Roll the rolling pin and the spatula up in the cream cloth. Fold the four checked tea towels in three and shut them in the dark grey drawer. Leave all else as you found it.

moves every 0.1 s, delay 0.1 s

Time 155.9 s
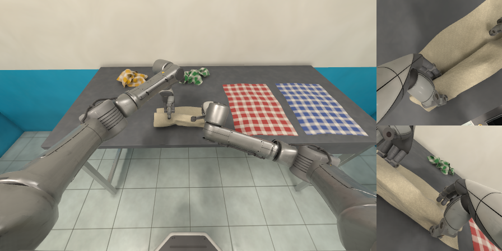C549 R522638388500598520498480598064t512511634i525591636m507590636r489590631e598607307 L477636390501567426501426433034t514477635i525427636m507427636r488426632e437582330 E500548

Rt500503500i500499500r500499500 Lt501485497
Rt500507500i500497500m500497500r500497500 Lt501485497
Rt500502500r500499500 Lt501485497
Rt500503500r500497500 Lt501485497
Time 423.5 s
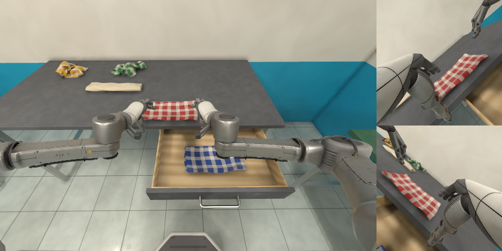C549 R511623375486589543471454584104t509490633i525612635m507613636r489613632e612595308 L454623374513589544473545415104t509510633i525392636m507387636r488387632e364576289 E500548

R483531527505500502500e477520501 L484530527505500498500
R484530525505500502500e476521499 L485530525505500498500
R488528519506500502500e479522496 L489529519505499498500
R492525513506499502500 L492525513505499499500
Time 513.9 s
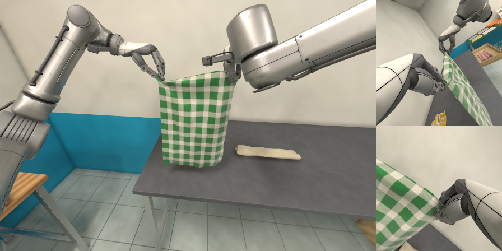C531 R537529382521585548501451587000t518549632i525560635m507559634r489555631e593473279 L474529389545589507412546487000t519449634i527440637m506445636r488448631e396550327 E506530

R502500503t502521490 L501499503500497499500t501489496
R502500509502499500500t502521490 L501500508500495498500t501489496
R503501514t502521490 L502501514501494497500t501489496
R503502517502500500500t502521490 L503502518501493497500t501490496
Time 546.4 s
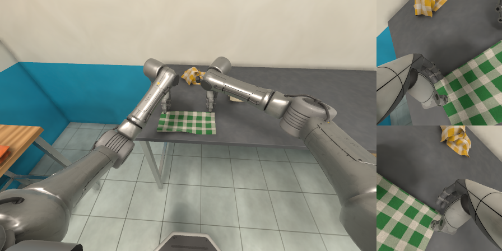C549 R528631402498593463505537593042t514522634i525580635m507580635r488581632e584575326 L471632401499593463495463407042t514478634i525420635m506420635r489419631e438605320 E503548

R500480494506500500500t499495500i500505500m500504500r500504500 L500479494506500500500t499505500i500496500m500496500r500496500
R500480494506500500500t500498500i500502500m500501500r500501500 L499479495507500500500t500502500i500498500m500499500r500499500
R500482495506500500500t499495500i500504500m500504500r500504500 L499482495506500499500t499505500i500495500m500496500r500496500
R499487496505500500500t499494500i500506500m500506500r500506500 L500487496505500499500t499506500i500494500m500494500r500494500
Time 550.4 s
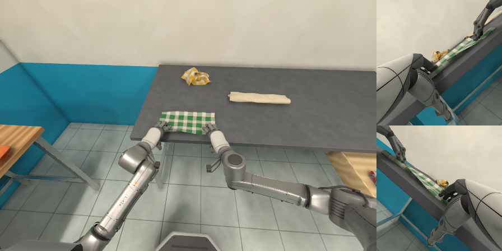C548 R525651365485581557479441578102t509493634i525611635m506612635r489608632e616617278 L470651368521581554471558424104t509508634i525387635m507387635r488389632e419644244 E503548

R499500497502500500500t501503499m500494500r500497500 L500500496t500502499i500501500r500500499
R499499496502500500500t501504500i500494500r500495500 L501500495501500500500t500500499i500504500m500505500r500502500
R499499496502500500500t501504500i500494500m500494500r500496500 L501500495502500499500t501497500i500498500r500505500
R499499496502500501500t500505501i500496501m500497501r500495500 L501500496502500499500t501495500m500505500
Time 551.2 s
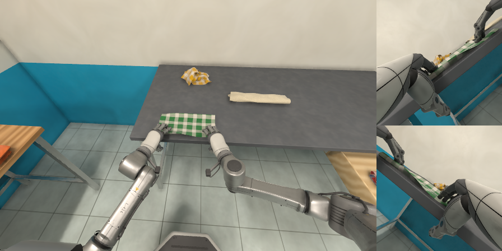C548 R524650362484577562480436574079t511507635i525602636m506602636r489600631e616619274 L471651366523577560473564428092t510500634i525390636m506394635r489397631e422645238 E503548

R499499497502500501500t500503500i500493500m500495500e501499500 L501499497502500499500t501495500m500505500r500505500
R499499497502500500500t501504500m500495500r500496500 L501499497502500499500t501496500m500506500r500506500
R499499497502500500500i500494500m500495500r500496500 L500499497502500499500t501496500m500505500r500505500
R499499497502500501500t501504500i500493500m500495500r500496500 L500499497502500499500t501496500m500506500r500506500
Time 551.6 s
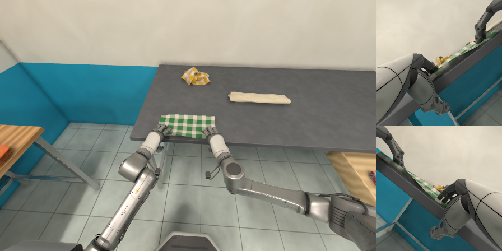C548 R524650361483574565481433572075t511507634i525598635m506598635r489596631e616620273 L471650364524575562474566430084t511494634i525390636m506399635r489402631e423645236 E503548

R499499497502500501500i500493500m500495500r500496500 L500499497502500499500t501496500m500505500
R499499497502500500500t501504500i500494500m500495500r500496500 L500499497502500499500t501496500m500505500r500505500
R499499497502500500500i500494500m500495500r500496500 L500499497502500500500m500505500r500505500
R499499497502500501500t501504500i500494500m500495500r499496500 L500499497503500500500t501496500m500506500r500505500
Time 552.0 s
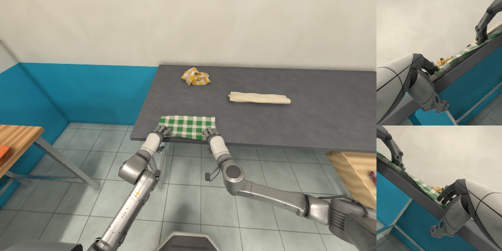C548 R524649361482572567482430569066t512511634i525593635m506594635r489591631e615621272 L472650364525572564474569432077t512489634i525390636m506404635r488407631e424645234 E503548

R499499497502500501500i500494500m500495500r499497500 L501499497503500499500r500505500
R499499497502500500500t501504500i500494500m500495500r500496500 L501499497t501497500m500505500r500505500
R499498497502500500500t501504500i500494500m500495500r500496500 L500499497502500499500t500497500m500505500r500505500
R498498498502500501500m500495500r500496500 L500498497502500499500t500497500m500506500r500505500
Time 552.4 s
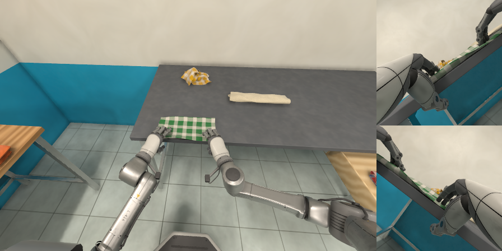C548 R523649360482569570482428567058t513515634i525589635m506589635r488587631e615621270 L472649363526570567475572435070t513485634i525390636m506408635r488411631e426645232 E503548

R498499498502500501500t501503500i500495500m500495500r500496500 L500498497502500499500r500505500
R499499497502500500500t501503500i500495500m500495500r500496500 L501498497502500499500t500498500m500505500r500505500
R499498497502500500500t501503500i500495500m500495500r500496500 L501499497502500499500t500498500m500505500r500505500
R499498497502500501500t501503500i500495500m500494499r500496500 L500499497502500499500t501496500m500505500r500505500
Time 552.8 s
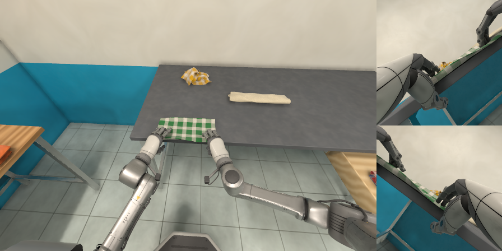C548 R523648359481567572483426565049t513519634i525585635m506585636r489582631e615622269 L472649362527567569476574437065t513483634i525390636m506414635r488416631e427645230 E503548

R499499497502500501500t501503500i500495500m500494499r500496500 L500499497502500499500t500498500m500505500r500505500
R499499497502500500500t500503500i500495500m500495500r500496500 L500498497502500499500t500497500m500505500r500505500
R499498496502500500500t500503500i500495500m500495500r500496500 L500498496502500499500t501494500m500505500r500505500
R500498495t500503500i500495500m500495500r500496500 L500499495502500499500t500497501m500505500r500505500
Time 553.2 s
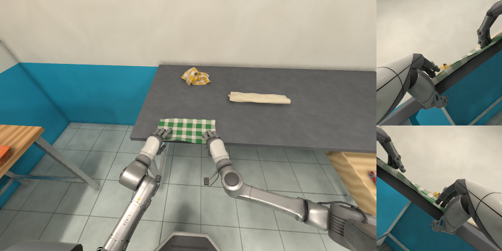C548 R522648358481565574484424562041t514523634i525580635m506580635r489578631e615623269 L472648361527565571477576440060t514480634i525390636m506418635r488421631e428645228 E503548

R499498494501500501500t501503500i500495500m500494500r500496500 L500499494502500499500t501495501m500505500r500505500
R499498494502500500500t501503501i500494500m500494500r500496500 L500498493t500497500m500506499r500506500
R499498494502500500500t501503501i500494500m500494500r500496500 L500498494501500499500t501496500m500506500
R499499495t501504500i499494500m500493499r500496500 L500499496501500499500t501496500m500506500r500505499
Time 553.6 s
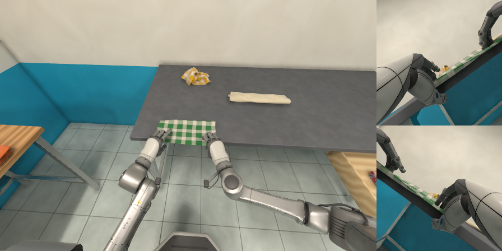C548 R522647356480563575484422561032t515527634i525575636m506575636r489573632e615623267 L472647359528563573477578442051t515474635i525390636m506423636r488426632e429645225 E503548

R499498497t501506499i499494499r500497500 L500498498m500506500r500505499
R499498499t501506499m500497499r500495500 L500498499t501496500m500507499r500506499
R500497500t500501500m500497499r500498500 L500497499t501496500m500507499r500505500
R500497499t500502501i500494500m500495500r500496500 L500497499m500507499r500505500
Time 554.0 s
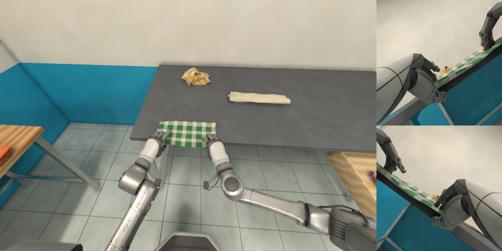C548 R522646355480562576484421560022t516533634i525571636m506571636r489569632e615624266 L473646358529562573478579442045t515470634i525390636m506428636r488430631e430645224 E503548

R500496499t500503500i500495500m500495500r500496499 L499497499t500497500m500506499r500505500
R500496499501500500500t501504500i500495500m500495500r500495500 L499496499t501497500m500507499r500505500
R499496500t501505500i500494500m500494500 L500496499t501497500r500504500
R499497500r500498500 Lt501497500m500505500
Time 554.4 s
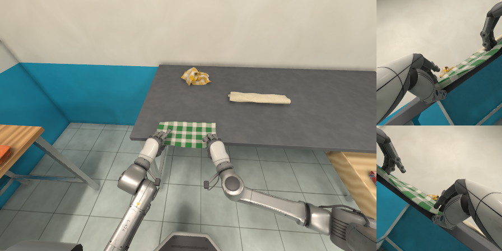C548 R522645355480562576484421560014t516536634i525565636m506565636r489564631e615624266 L473645358529562573478579442038t516465634i525390636m506434636r488435632e429645224 E503548

Rt500505499i500496499m500497499r500497500 Lt501497500
Rt501515495i499490496m500494497r500494500 Lt501497500
R500499499t502523491i498486494m500492496r500494500 Lt501492497i500504501m500504498r500481499
Rt502523490i497486494m500491496 L500499500t502483493i499510502m500507496
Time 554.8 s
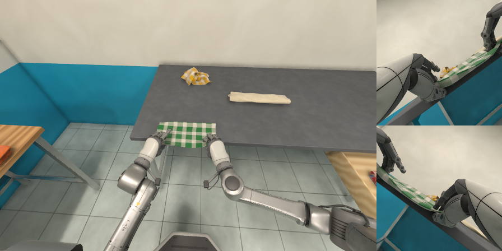C548 R522644355480561576484421559004t517541634i525561635m506562635r489560632e615624267 L473644358529562573478579442033t517462634i525390636m507437636r488438632e429645224 E503548

R500500499t502521491 Lt502478491i499513503m499509496
Rt502521491 Lt501484493i500508501
Rt502521491 L499499499t500490495
Rt502521491 Lt499493497
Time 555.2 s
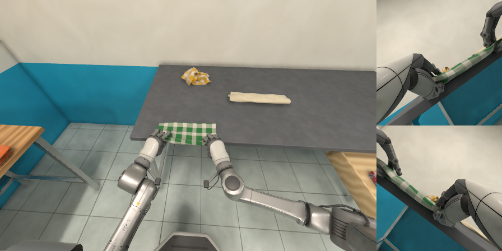C548 R522643355480561577484421559001t518544633i524561635m507561635r489558633e615623267 L473644358529562573478579442009t519447629i524405639m506438635r488419631e429645225 E503548

Rt502521491i498486494 Lt499494497
Rt502521491 Lt499494497
Rt502521491r500497499 Lt499494497m500509496r500501500
Rt502521491 Lt499494497i500501500
Rt502521491 Lt499494497
Rt502521491 Lt499494497
Rt502521491 Lt499494497
Rt502521491 Lt499496499i500498500m500508497
Rt502521491 Lt498501500i500495499m500507497
Rt502521491 Lt498502501i500494499m500506498
Rt502521491 Lt497509503i500501500m501500499
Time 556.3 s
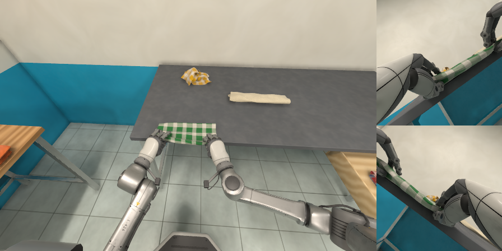C548 R522643355480561577484421559001t518544633i524561635m507561635r489558633e615623267 L473644358529562573478579442009t520446629i524404638m506438636r488420631e429645225 E503548

Rt502521491 Lt496521505i501512500m501490500
Rt502521491 Lt495529504i501518498m500485499
Rt502521491 Lt496523502i500514497m500485500
Rt502521491 Lm500491500
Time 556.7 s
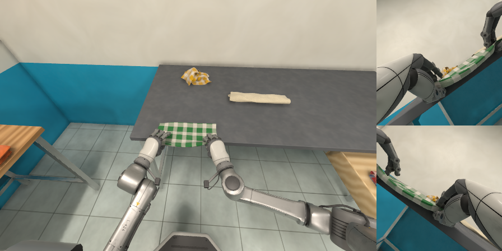C548 R522643355480561577484421559001t518544633i524560635m507561635r489558633e615623267 L473644358529562573478579442028t516466633i525414638m507429635r488420631e429645225 E503548

Rt502521491
Rt502521491
Rt502521491
Rt502521491
Rt502521491
Rt502521491
Rt502521491
Rt502521491 Lt500498500i500501500m500502500r500501500
Rt502521491 Lt500497500m500501500r500504500
Rt502521491 Lt501489498i500505499m500503499r500506500
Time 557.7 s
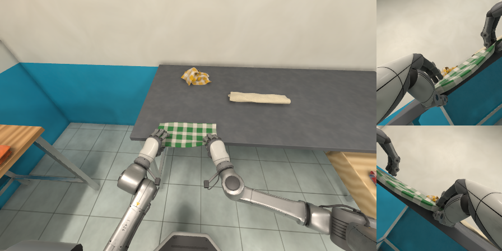C548 R522643355480561577484421559001t518544633i524560635m507561635r489558633e615623267 L473644358529562573478579442040t514477634i525421635m507421635r488420631e429645225 E503548

Rt502521491 L500499499t500499500i500502500m500502500r500501500
Rt502521491 Lt500495500i500503500m500502500r500502500
Rt502521491 Lt499504501i500499501m500500501r500498500
Rt502521491 Lt500497500i500502500m500501500r500502500
Rt502521491 Lt501489498i500507499m500504499r500505500
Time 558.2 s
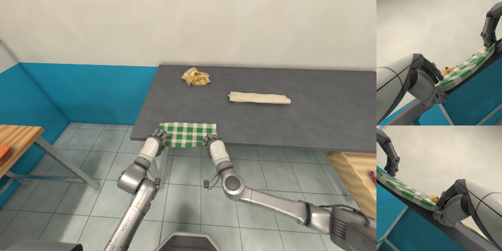C548 R522643355480561577484421559001t518544633i524560635m507561635r489558633e615623267 L473644358529562573478579442033t515473634i525424635m506423635r488424631e429645224 E503548

Rt502521491 Lt500499500i500502500m500503500r500502500
Rt502521491 Lt500495499i500503499m500502499r500503500
Rt502521491 Lt499504501i500500501m500500501r500501500
Rt502521491 Lt499503501i500499501r500502500
Rt502521491 Lt500497500i500502500m500501500r500504500
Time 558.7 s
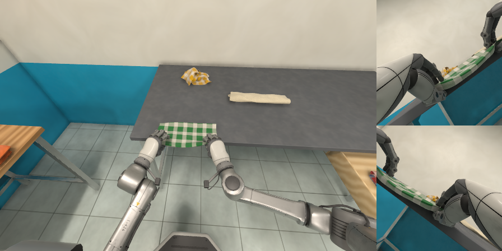C548 R522643355480561577484421559001t518544633i524560635m507561635r489558633e615623267 L473644358529562573478579442025t516468633i525429635m506427635r488428631e429645224 E503548

Rt502521491 Lt500500501i500501500r500500501
Rt502521491 Lt500498500i500502500r500501500
Rt502521491 Lt500492498i500506499m500503500r500504500
Rt502521491 Lt500498500i500503500m500502501r500502500
Rt502521491 Lm500504500
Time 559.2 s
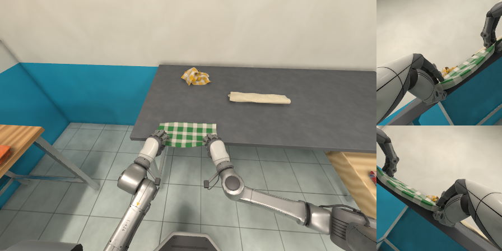C548 R522643355480561577484421559001t518544633i524560635m507561635r489558633e615623267 L473644358529562573478579442020t516466634i525431635m506428635r488431631e429645224 E503548

Rt502521491 Lt500496499i500503499m500501499r500503500
Rt502521491 L500499498t500501500i500501500m500501500r500502500
Rt502521491 Lt500499500i500502500m500504500r500502500
Rt502521491 Lt500501501m500504501
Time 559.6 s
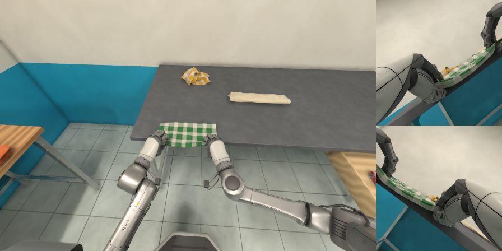C548 R522643355480561577484421559001t518544633i524560635m507561635r489558633e615623267 L473644357529562573478579442014t516463633i525435635m506431635r488434631e429645224 E503548

Rt502521491 Lt500497500m500501500r500502500
Rt502521491 Lt501487496i499507498m500502499r500504500
Rt502521491 Lt502478492i498512496m500505497r500505500
Rt502521491 Lt502479491i498512495m500506497r500503500
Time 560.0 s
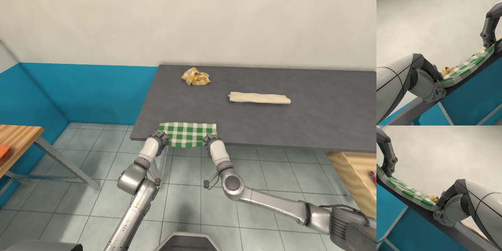C548 R522643355480561577484421559001t518544633i524560635m507561635r489558633e615623267 L473644357529562573478579442008t517460633i524437635m506434635r488436631e429645224 E503548

Rt502521491 Lt501484493i499511496
Rt502521491 L499500499t501484493r500501500
Rt502521491 Lt501484493
Rt502521491 Lt501484493i498512496m500505499r500502500
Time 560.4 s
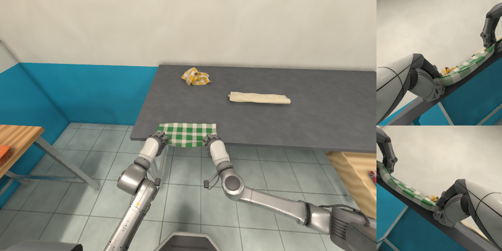C548 R522643355480561577484421559001t518544633i524560635m507561635r489558633e615623267 L473644357529562573478579442001t518455632i525439634m507437634r488439632e429645224 E503548

Rt502521491 Lt501483493
Rt502521491 Lt501483493
Rt502521491 Lt501482492i498513495m499505498r500503499
Rt502521491 Lt501482492
Rt502521491 Lt501482492
Rt502521491 Lt501482492
Rt502521491 Lt501482492
Rt502521491 Lt501482492
Rt502521491 Lt501482492e496500502
Rt502521491 Lt501482492e490500504
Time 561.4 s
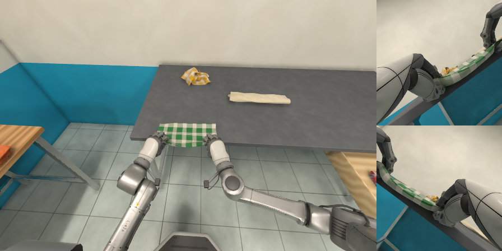C548 R522643355480561577484421559001t518544633i524560635m507561635r489558633e615623267 L473644357529562573478579442000t518455632i524439635m506437634r488440632e429645224 E503548

Rt502521491 Lt501482492e487499506
Rt502521491 Lt501482492e486498506
Rt502521491 Lt501482492e487498506
Rt502521491 Lt501482492m500505498e487498506
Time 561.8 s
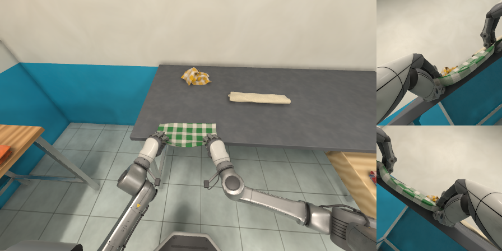C548 R522643355480561577484421559001t518544633i524560635m507561635r489558633e615623267 L473644357528562573478579442000t518455632i524439635m506437634r488440632e424645226 E503548

Rt502521491 Lt501482492e487498506
R500497497498500501500t502521491 L500497499499500500500t501482492e476496511
R500493495495500501500t502521491 L500492496496500500500t501482492
R499489493493500500500t502521491e505495503 L499488493494500500500t501482492
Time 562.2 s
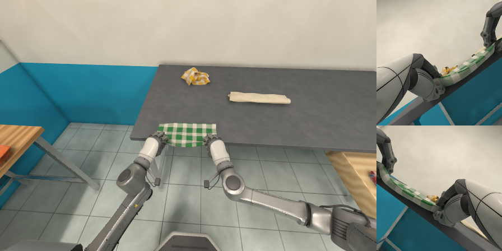C548 R522643354480563575485422561001t518544633i524560635m507561635r489557632e615623266 L473643357528563573478578441000t518455632i524439635m506438634r488441632e417643229 E503548

R498485490494500500500t502520491 L499485491494500500500t501482492
R499482489494500500500t502520491 L499483491494500500500t501482492
R500481490494500501500t502520491 L500481491494501500500t501482492
R500480492493500501500t502520492 L500479491493501500500t501482492
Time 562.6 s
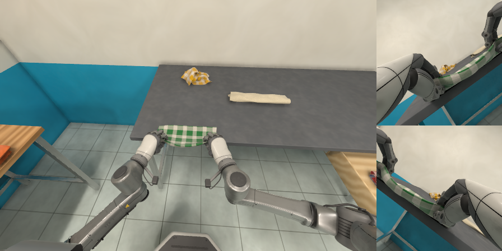C548 R522637350479570569484428568000t518544633i524560635m507561635r489556632e617621267 L473637353528569566478572434000t518455632i524439635m506437634r488442631e400638236 E503548

R500478492492501500500t502520492e503492512 L499478492492500501500t501482492e470481530
R499476492491501500500t502520491e502490516 L499477492491500501500t501482492
R499475492491500500500t502520491i498485495e501490517 L500475492490500501500t501482492e475479536
R500476493491500500500t502521491e501490517 L500476493490500501500t501482492e479480537
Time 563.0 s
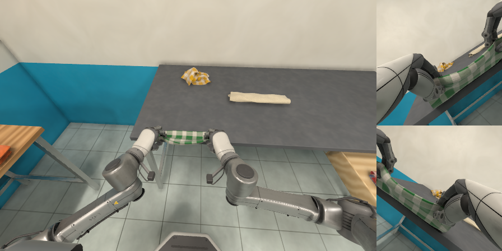C548 R521628347479578559485437577000t518544633i524560635m507561635r489555632e619618271 L472628350528577557478563426000t518455632i524439635m506437634r489442631e388630247 E503548

R500478495491500501500t502521491r500499500e500490518 L500478495491500501500t501482492e485482534
R500481497491500501500t502522491m499492497 L500481497491500501500t501482492
R500484498492500500500t502522491r500499500 L500484498492500501500t501482492
R500486498493500500500t502522491i498485494m499492497 L500486498492500500500t501482492
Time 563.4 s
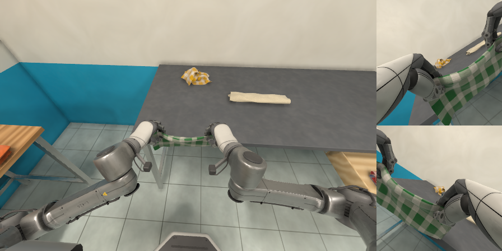C548 R521619345478585548486448584000t517543633i524560636m507560635r489555632e619614278 L472620347527585546477552418000t518455632i524439635m506437634r489442631e381622261 E503548

R500487498493500500500t502523490r500499500 L501487498492500500500t501482492
R500489499493501500500t502523490m499492496 L514487496494504500500t501482492e481457549
R500493499494501500500t502523490 L517490496495505501500t501482492e462409573
R500495500495500500500t502523490 L495496501494499501500t501482492e458379567
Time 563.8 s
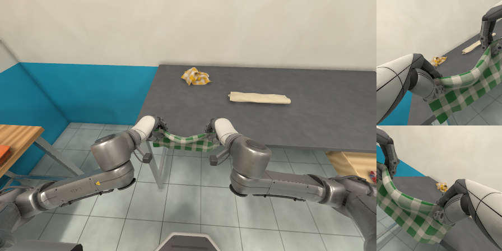C548 R521615344478589539486457589000t517543633i523560636m506559635r489554632e618610285 L476615346528589537474544414000t518455632i524439635m506437634r488442631e377613275 E503548

R501496500496500500500t502523490 L483499503495496500500t501482492e472410535
Rt502523490 L488498501t501482492e488461509
Rt502523490 Lt501482492
R500499498t502523490 Lt501482492
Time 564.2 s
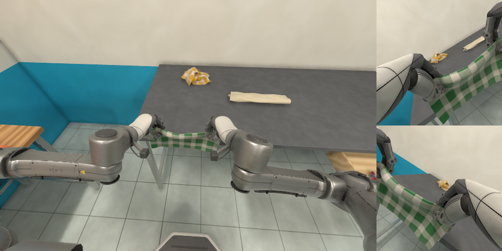C548 R521614344478591535486461591000t517543633i523560636m506559635r489554632e618608287 L472614346527591533477539411000t518455632i524439635m506437634r488442631e366579292 E503548

Rt502523490 Lt501482492
Rt502523490 Lt501482492
Rt502523490 Lt501482492
Rt502523490 Lt501482492
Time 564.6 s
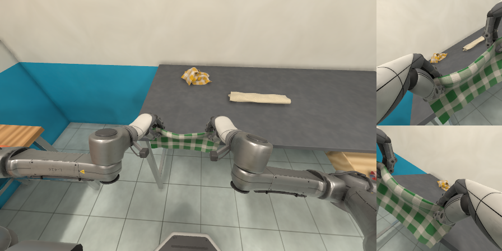C548 R521614344478591535486461591000t517543633i523560636m506559635r489554632e618609287 L472614347527591533477539411000t518455632i524439635m506437634r488442631e365579292 E503548

Rt502523490 Lt501482492
Rt502523490 Lt501482492
Rt502523490 Lt501482492
Rt502523490 Lt501482492
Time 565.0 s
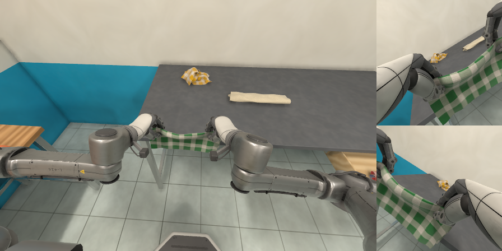C548 R521614344478591535486461591000t517543633i523560636m506559635r489554632e618609287 L472614347527591533476539411000t518455632i524439635m506437634r488442631e365579292 E503548

Rt502523490 Lt501482492
Rt502523490 Lt501482492
Rt502523490 Lt501482492
Rt502523490 Lt501482492
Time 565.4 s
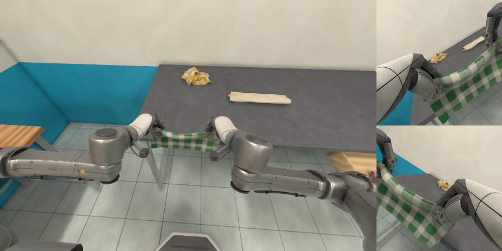C548 R521614344478591535486461591000t517543633i523560636m506559635r489554632e618609287 L472614347527591533477539411000t518455632i524439635m506437634r488442631e365579292 E503548

Rt502523490 Lt501482492
Rt502523490 Lt501482492
Rt502523490 Lt501482492
Rt502523490 Lt501482492
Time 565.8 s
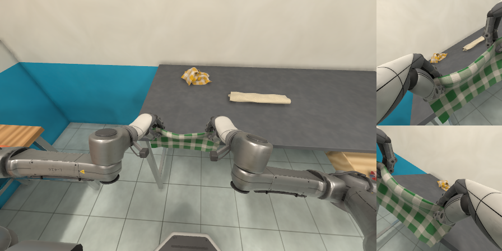C548 R521614344478591535486461591000t517543633i523560636m506559635r489554632e618609287 L472614347527591533477539411000t518455632i524439635m506437634r488442631e365579292 E503548

Rt502523490 Lt501482492
Rt502523490 Lt501482492
Rt502523490 Lt501482492
Rt502523490 Lt501482492 B499497500
Rt502523490 Lt501482492 B497490500
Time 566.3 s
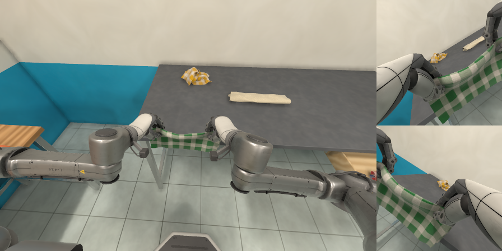C548 R521614344478591535486461591000t517543633i523560636m506559635r489554632e618609287 L472614347527591533477539411000t518455632i524439635m506437634r488442631e365579292 E503548

Rt502523490 Lt501482492 B494479500
Rt502523490 Lt501482492 B490468499
Rt502523490 Lt501482492 B487459499
Rt502523490 Lt501482492 B485452499
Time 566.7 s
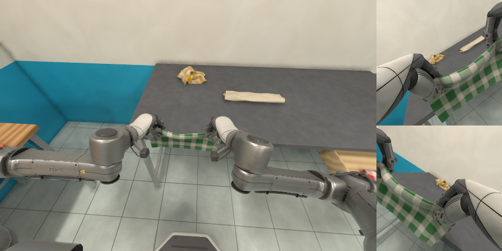C549 R522614343478591535486462591000t517543633i523560636m506559635r489554632e617608287 L473615346527591533477539411000t518455632i524439635m506437634r488442631e364579293 E503548

Rt502523490 Lt501482492 B483446500
Rt502523490 Lt501482492 B481440499
Rt502523490 Lt501482492 B481437499
Rt502523490 Lt501482492 B480436499
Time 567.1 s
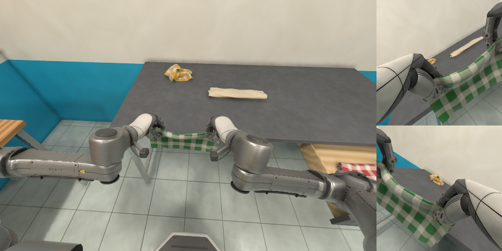C548 R522614344478591535486461591000t517543633i523560636m506559635r489554632e615609288 L473614346527591533477539411000t518455632i524439635m506437634r488442631e363579293 E503548

Rt502523490 Lt501482492 B480436499
Rt502523490 Lt501482492 B481438499
Rt502523490 Lt501482492 B482442499
Rt502523490 Lt501482492 B484448499
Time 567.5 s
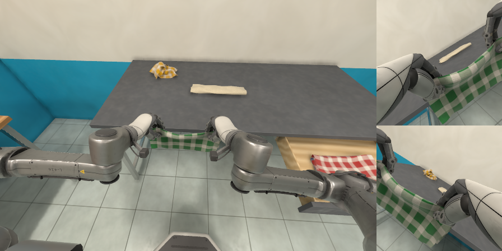C548 R521614344478591535486461591000t517543633i523560636m506559635r489554632e614609288 L472614347527591533476539411000t518455632i524439635m506437634r488442631e362579294 E503548

Rt502523490 Lt501482492 B486455499
Rt502523490 Lt501482492 B489464499
Rt502523490 L498500499500500500500t501482492 B492474499
Rt502523490 Lt501482492 B495484500
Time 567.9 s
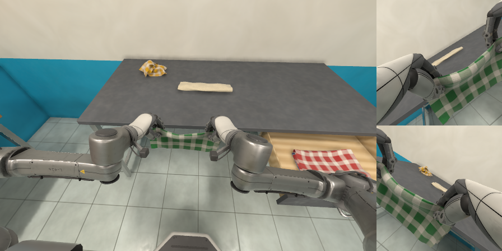C548 R521614344478591535486461591000t517543633i523560636m506559635r489554632e615609288 L472614347526591533476539411000t518455632i524439635m506437634r488442631e363579293 E503548

Rt502523490 L497500500t501482492 B498493500
Rt502523490 Lt501482492 B500496500
Rt502523490 Lt501482492 B500491500
Rt502523490 Lt501482492 B500484501
